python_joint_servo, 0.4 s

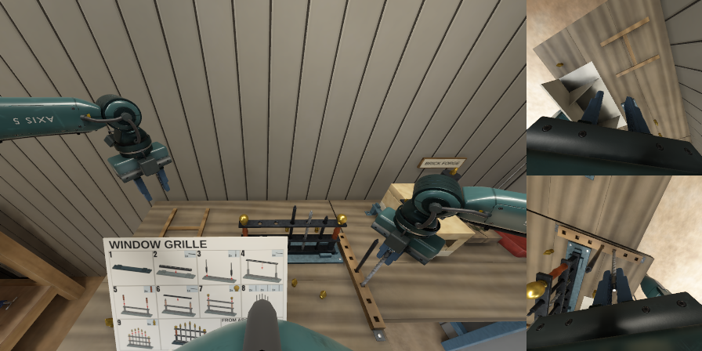R joints 103 76 -115 127 -95 78 107, 343 -308 194, 0 1 -100, -83 -56 0, 9. L joints 123 51 -125 98 -71 80 91, 471 286 300, 0 0 -100, 78 -63 0, 38. Torso joints 497. Base. Camera 116 0 619, 80 0 -60, 0 -100 0
right.servo_j([1.802, 1.321, -2.014, 2.216, -1.650, 1.357, 1.868])
right.gripper.move(0.009)
left.servo_j([2.151, 0.885, -2.187, 1.716, -1.233, 1.388, 1.581])
left.gripper.move(0.038)
torso.move(0.497)
base.move(0.000, 0.000, 0.000)

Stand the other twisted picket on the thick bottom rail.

right.servo_j([1.823, 1.328, -1.993, 2.223, -1.624, 1.388, 1.865])
right.gripper.move(0.000)
left.servo_j([2.152, 0.886, -2.187, 1.717, -1.234, 1.388, 1.581])
